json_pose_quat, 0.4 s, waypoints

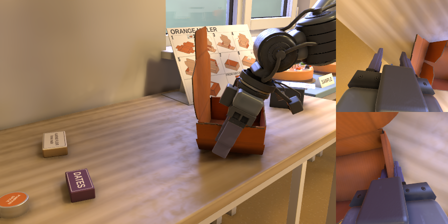R 351 -85 802, 49 -4 -87, -10 -99 -1, 14. L 386 299 863, 41 -4 -91, -8 -100 0, 50. Base. Camera 404 945 1133, 14 -94 -30, -99 -14 0
{"right": {"position": [0.351, -0.085, 0.802], "rotation": [0.010, 0.966, -0.049, 0.254], "gripper": 0.014}, "left": {"position": [0.386, 0.299, 0.863], "rotation": [0.009, 0.977, -0.041, 0.209], "gripper": 0.050}, "base": [0.000, 0.000, 0.000]}

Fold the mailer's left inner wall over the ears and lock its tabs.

{"right": {"position": [0.344, -0.086, 0.784], "rotation": [0.012, 0.960, -0.050, 0.274], "gripper": 0.010}, "left": {"position": [0.383, 0.249, 0.893], "rotation": [0.008, 0.977, -0.043, 0.208]}, "base": [0.000, 0.000, 0.001]}
